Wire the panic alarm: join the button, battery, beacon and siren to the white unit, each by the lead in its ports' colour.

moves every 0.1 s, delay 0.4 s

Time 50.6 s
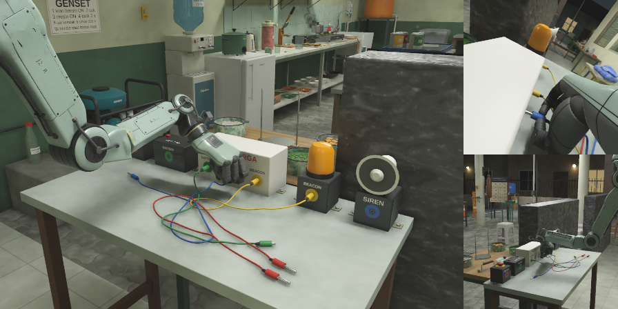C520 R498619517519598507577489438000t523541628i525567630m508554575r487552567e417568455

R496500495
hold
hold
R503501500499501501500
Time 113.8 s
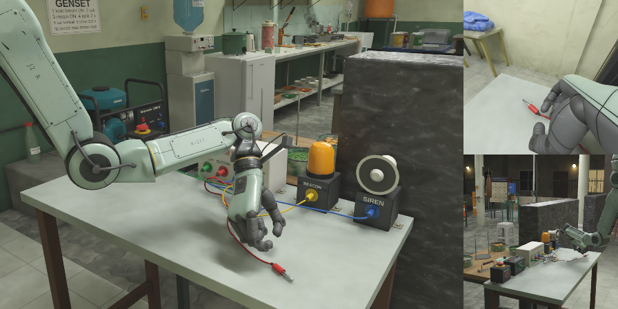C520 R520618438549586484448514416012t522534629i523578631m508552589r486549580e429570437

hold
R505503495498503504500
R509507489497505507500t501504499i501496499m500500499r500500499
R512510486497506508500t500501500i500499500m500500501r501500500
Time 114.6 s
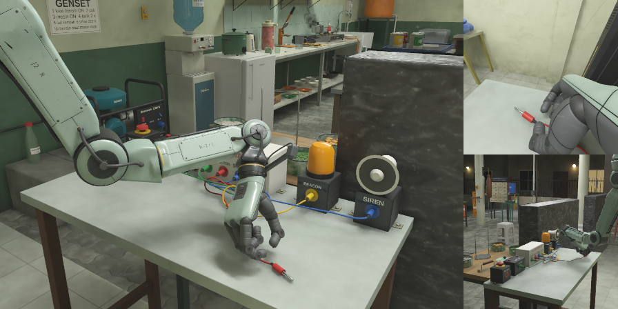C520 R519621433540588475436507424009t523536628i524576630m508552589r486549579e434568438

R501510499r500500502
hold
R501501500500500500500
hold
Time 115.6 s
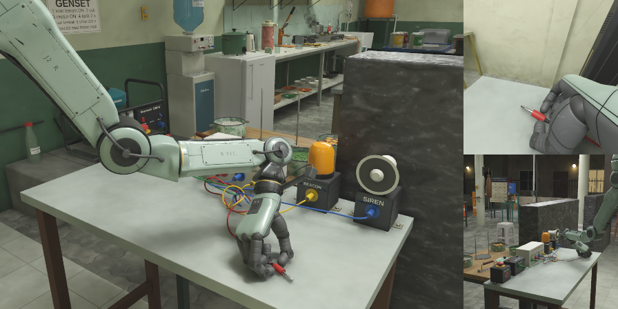C520 R523629429531590470431500428008t523537628i524576630m508552590r487549580e445563440

Rt499497500i500499500
Rt500507496i502491495m500500498r500500498
R500501499t502518490i504483489m500499496r500500496
R500492499500498498500t503526485i505477484
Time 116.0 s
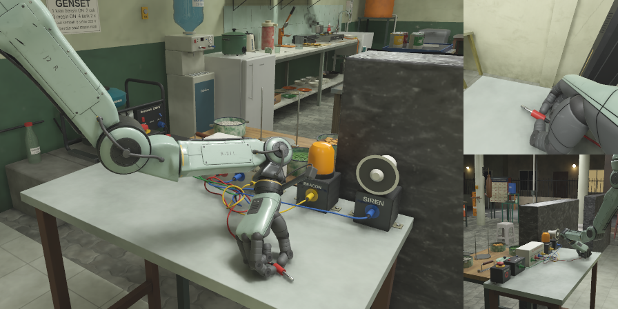C520 R523629429532590470431500428003t523540628i524572630m508552590r487549580e445563440

R499481500501496496500t503523488i504480487m500500496r500500497
R494476504502494495500t503521490i504481489m500500496r500500497
R489475507502491494500t502516492i503484491m500500496r500500497
R483479514502488495500t503520489i504480488m500500496r500501497
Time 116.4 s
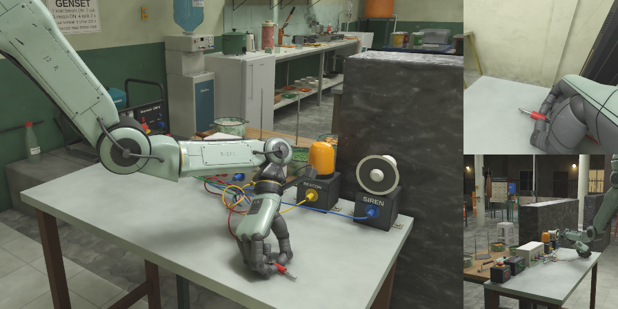C520 R523629429531590470431500428000t523541627i525568629m508552588r487549577e445563440

R473488525502484496500t504523486i505478485m500500496r500501497
R465496532501481497500t504525484i505476483m501500496r500501497
R461498534501480498500r500501497
R462498535502480499500m500501498r500501497
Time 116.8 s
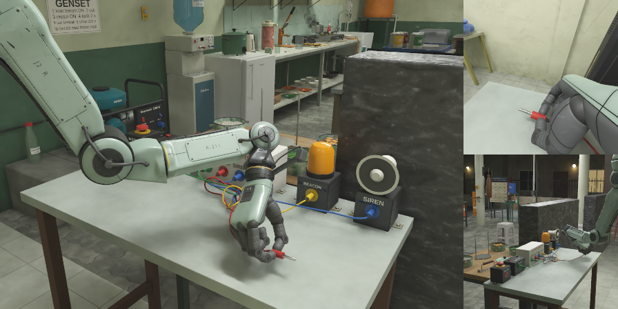C520 R521619430540588476439507421000t522543627i525568630m508551583r487549573e435568437

R463498535502481500500r500501498
R463498535502481501500
R463499535502481501500t505525485m500502499r500501499
R463499535502481502500
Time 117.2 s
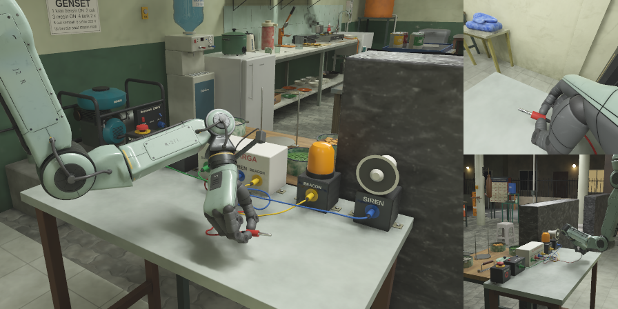C520 R507616444549587491462512408000t522543627i525568630m509552578r487550570e415574433

R463498535502482502500
R464498535502482502500
R464498536502481502500
R464498536502481503500
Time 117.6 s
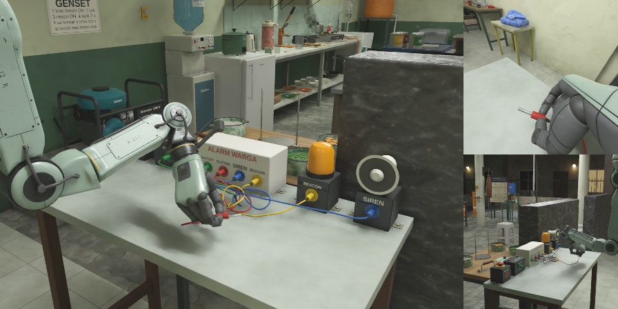C520 R490614459549587507490514401000t522543627i525568630m508553577r487551567e402576426

R464498536502481503500
R463499536502482502500
R464499536503483502500
R464499536503484502500
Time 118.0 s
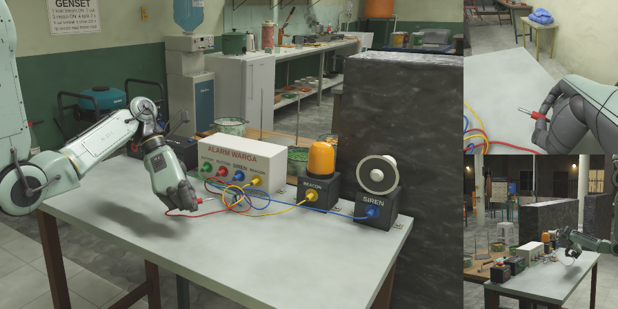C520 R473613475543588522517516403000t522543628i525568630m508554576r486552567e397576419

R464499536503486502500
R464499537503487502500
R463500537503488502500
R463500537503489502500
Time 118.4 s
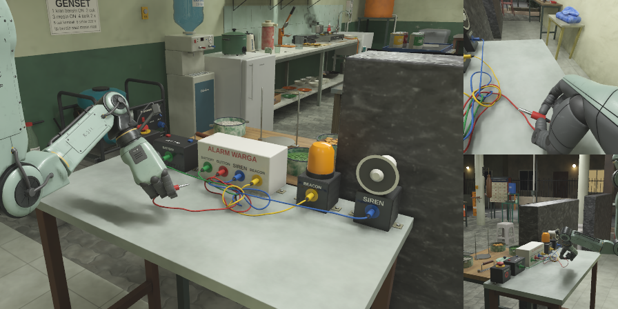C520 R457612491533588534542519411000t522543628i525568630m508554576r486552567e397576417

R463500537502491503500
R463501537502492503500
R463501537502492502500
R463500536501493502500
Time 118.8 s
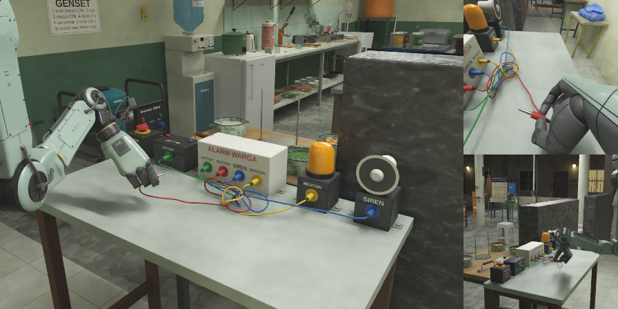C520 R440612507524587543558522422000t522543628i525568630m508554576r486552567e398576421

R463499536501493503500t505523486i505478485m500500499
R463500537500494503500t505520488i504480487
R464500537499495502500t505517490i504482489
R464499537498495502500t505520488i504480487
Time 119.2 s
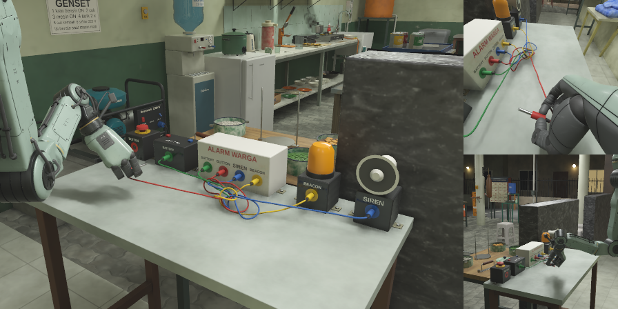C520 R423612523517586548567526430000t522543628i525568630m508554576r486552567e397575432

R463499537497495502500t505523486i505478485
R463499537496496502500t505525485i506476483
R463499537495497501500
R468499536494497501500
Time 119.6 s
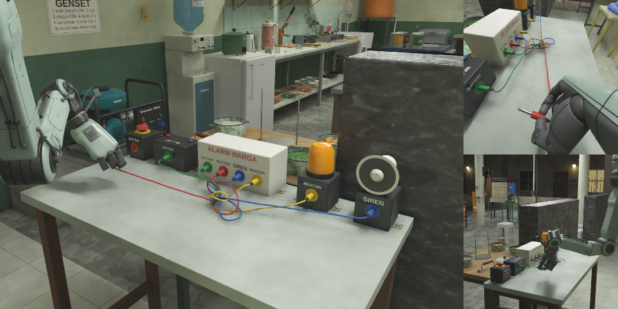C520 R407612540510587549572527436000t523543627i525568630m508554575r486552567e393573446

R477499534494497501500
R494500527496498500500
R516501515497500500500
R529504506
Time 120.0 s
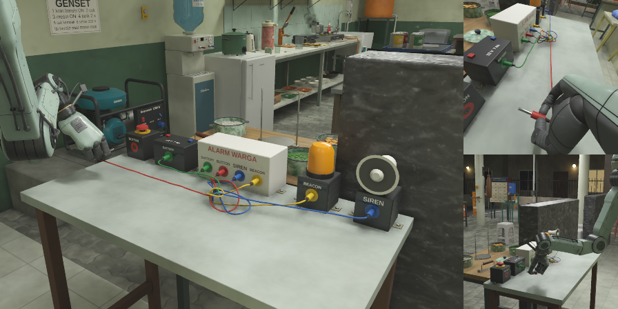C520 R390612556506590544575524439000t523543627i525568630m508554575r486552567e385565465

R531508505t505524486i505477484
R525512508500500500500t504520489i504480487
R516513510t504516491i504484490
R509512510t504519490i504481488
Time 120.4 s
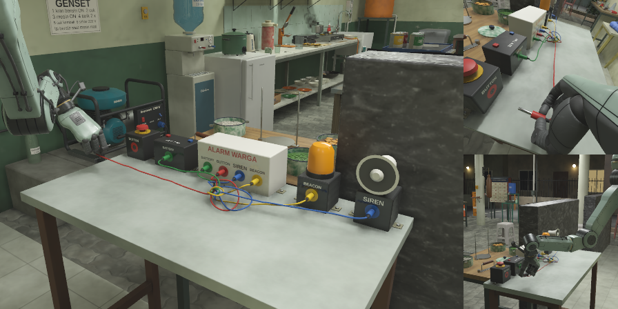C520 R387613567506593537577519439000t523543627i525568630m508554575r486552567e381556479

R505506508t505522488i505479486
R505502506t504524486i505477484
R505501505
R504500505t504520489i504480487m500500499r500501499
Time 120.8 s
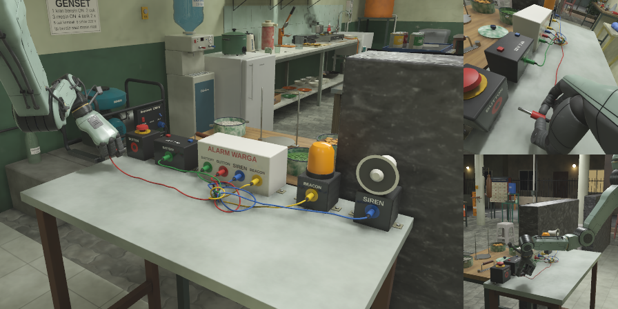C520 R397617571505593536577519439000t523543627i525568630m508554575r486552567e385555482

Rt503516492i503483490m500501498r500501498
Rt503512494i502487492
Rt503510495i502489493
Rt503511495i502489494m500499501r500500501
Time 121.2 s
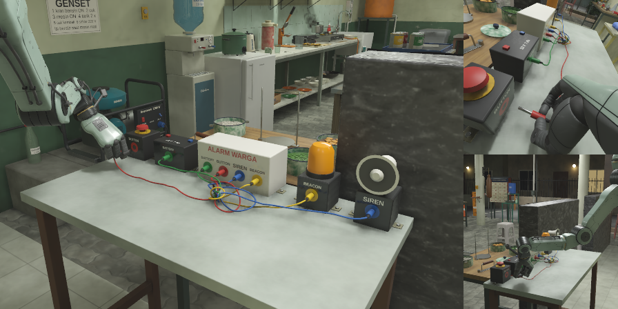C520 R400620574505593536577519439000t523543627i525568630m508554575r486552567e386553485

hold
hold
hold
hold
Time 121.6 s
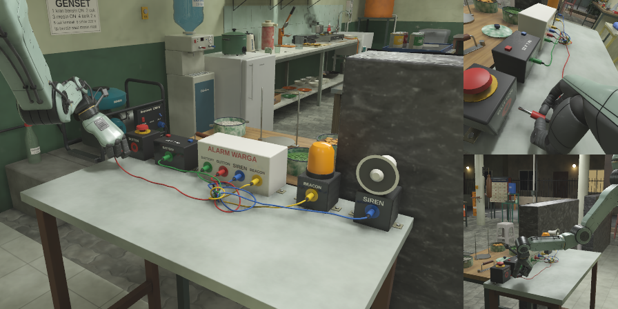C520 R400619575506593536577519439000t524542628i525568630m508555573r487552565e386553486

R500499502501499500500
R500499504501497499500
R501499506502496498500
R501499507502497498500
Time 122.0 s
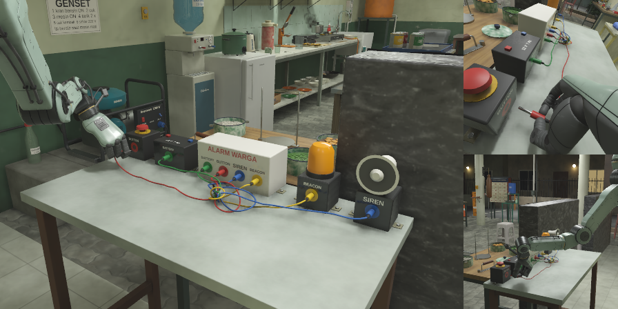C520 R400619575506593536577519439000t524542628i525568630m508554574r486552566e386553486

R502499506501498499500
R503499506501498500500
R505500506
R505500506
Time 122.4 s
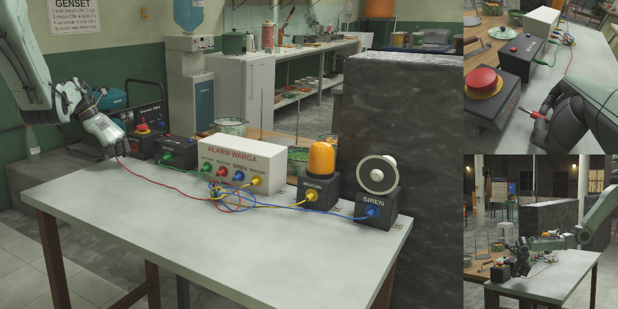C520 R400619577506592539580519443000t524542628i525568630m508554574r486553566e386553485

R504500505
R504500505
R505500503
R505500502
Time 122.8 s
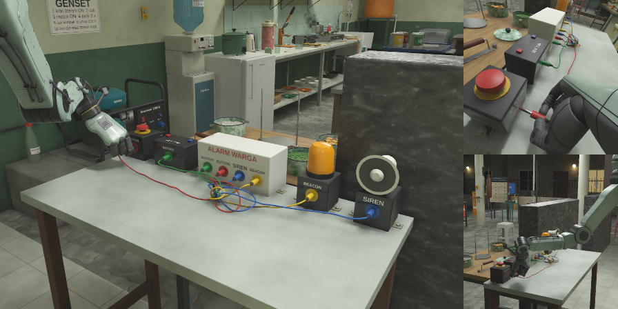C520 R402619579505592539581519444000t524542628i525568630m508554574r486553566e386552487

hold
Rt503514494i503486492m500500501r500499501
Rt503517492i504484490
Rt504519490i504481487
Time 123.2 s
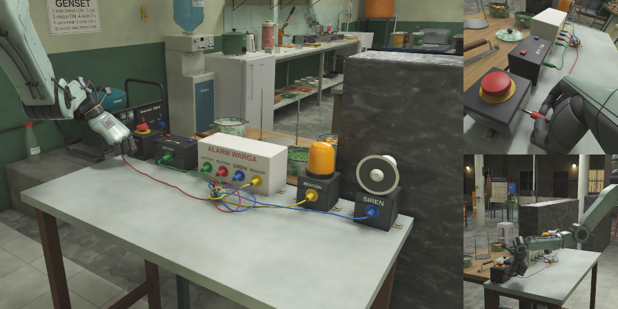C520 R404619581505592539581519445000t524542628i525568630m508554574r486553566e387550489

Rt504522488i505479485
R501500501t505525485i506476482
R503500503
R505500506t505527484i506474481
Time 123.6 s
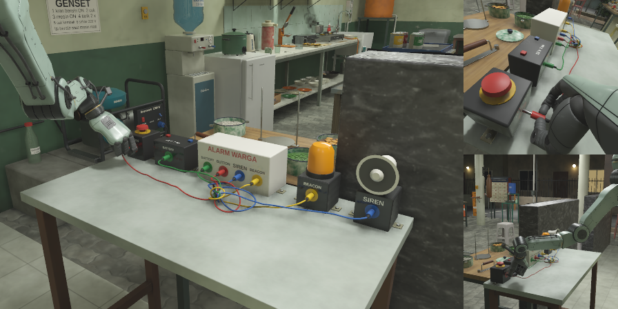C520 R404619581505592540581519445000t523543628i524568630m508554575r487552567e387550489

R505500507i506474482
R505499506500501500500
R504499505
R504499506501501500500
R504499507
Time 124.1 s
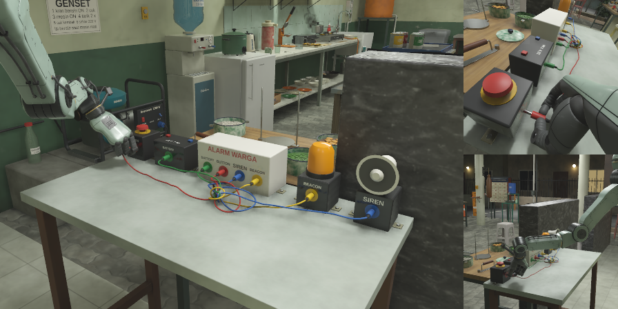C520 R404619582505592539581519445000t523543628i525568630m508554575r487552567e387549490

R505499509500501500500
R506499510
R507499512t505527483
R506500511500501501500
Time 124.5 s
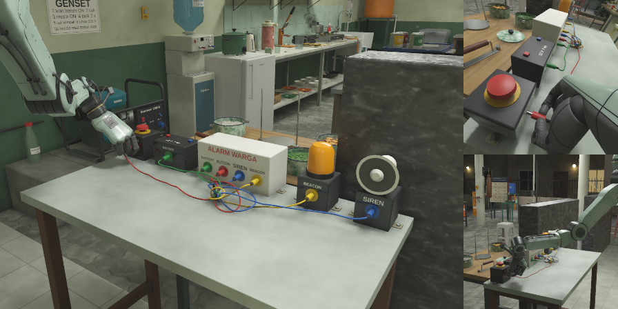C520 R405619583506592540580519444000t522543628i525568631m508554575r487552567e387548492

R505499509
R505500508
hold
R504500507
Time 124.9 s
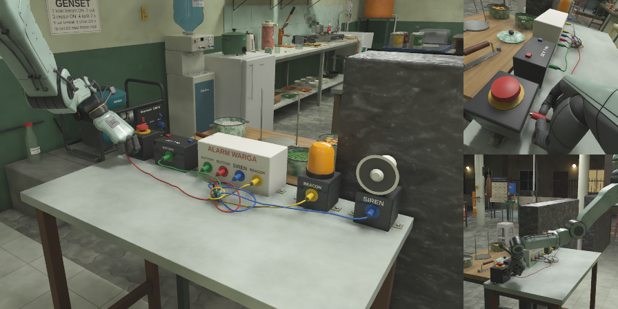C520 R406619585506592539580519443000t522543628i524568631m508554575r487552567e388545494

hold
R504500507500500500500t504521488i505479486
R502500504t501507496i501492496
R500500502t500499500i500499500
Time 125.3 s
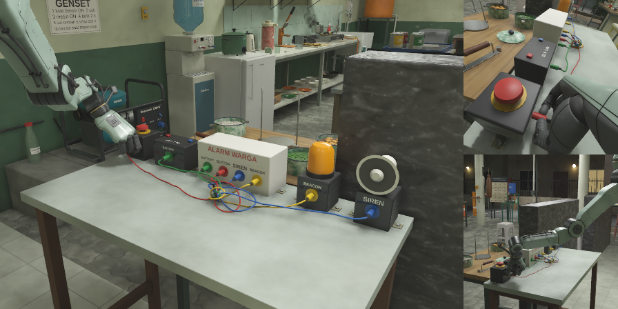C520 R407619586506592539579519442000t521543628i524568631m508554575r487552567e388543496

R500500502i500501500
Rt501499500
Ri500501500
R500499500t501497500i500502500
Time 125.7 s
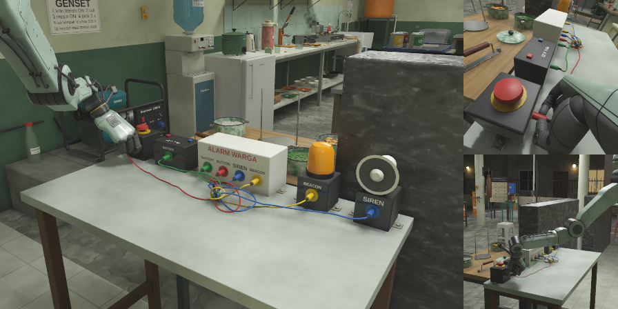C520 R407619586507592539579519442000t521543628i524568631m508554575r487552567e388544496

R500492498t501493500i499507499m500499504r500499503
R500484495t501489502i499512499m500498508r500499506
R498476491500497499500t501489502i499512499m500499510r500499506
R495472485499494498500t500489502i499510500m500499508r500499507
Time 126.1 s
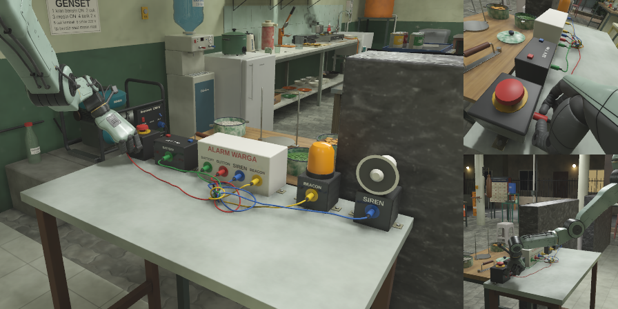C520 R407619586507592539579519442002t521541628i524570631m508554575r487552567e388544496

R489475479498491497500t499490503i498509501m500500506r500499506
R483480475497487496500t497490508i498509506r500498505
R480481471497485494500t497490513i498507510r500499503
R478480468497483493500t499491514i498510516m500500501
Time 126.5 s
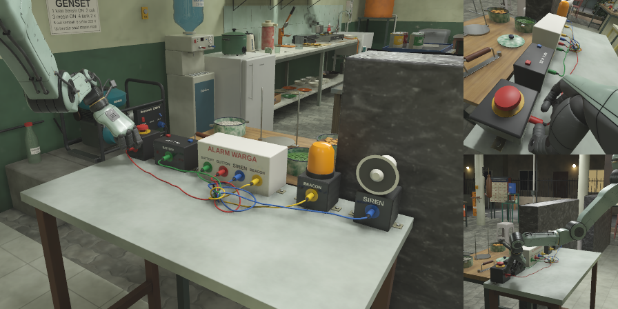C520 R407612584506592539580519444017t522531629i523582630m508552583r487550573e388548491

R478480468497483493500t502493510i499505512
R479481470498484494500t502498505i500504507
R483484475498487495500i500502503
R487489482499490496500t499500501
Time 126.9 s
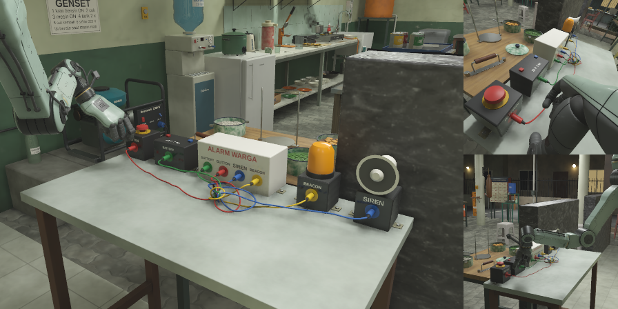C520 R400602573505593537590512459036t519518638i521593637m508552589r487548579e386558478

R492493490499493497500
R497498495
R499500499
hold
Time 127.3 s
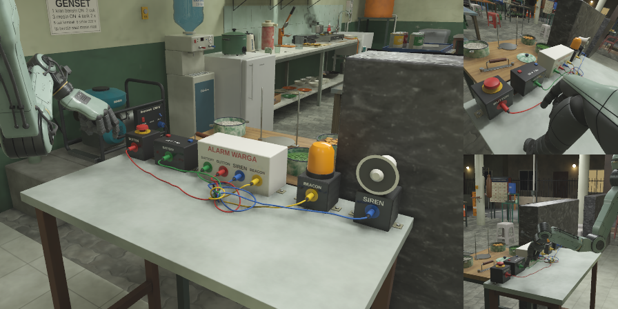C520 R392593560504593536598503481046t521512648i520601650m508552589r487548580e384566464

hold
hold
hold
hold
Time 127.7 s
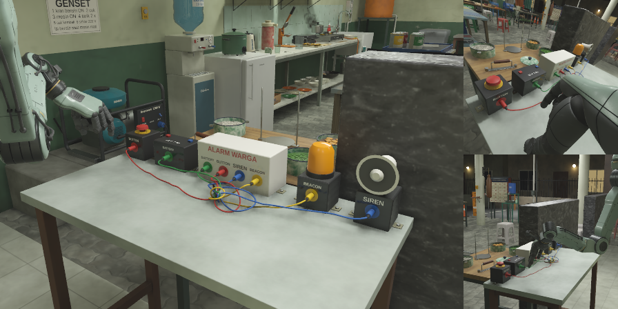C520 R390592557505594535599500487047t520511649i519602650m508552589r487548580e384567460

hold
hold
hold
hold
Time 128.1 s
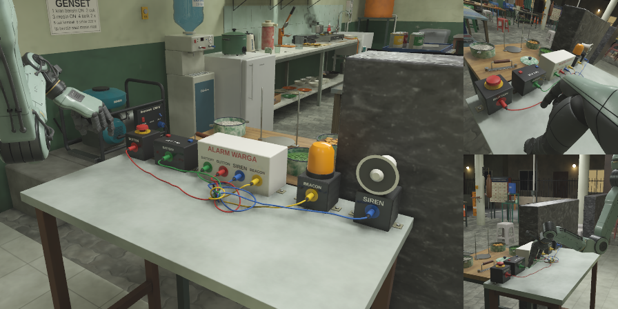C520 R390592557505594535599500487047t520511649i519602650m508552589r487548580e384567461

hold
hold
hold
hold
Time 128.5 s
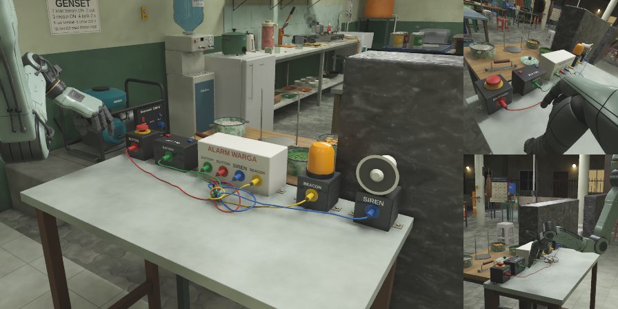C520 R390592557505594535599500487047t520511649i519602650m508552589r487548580e384567461

done
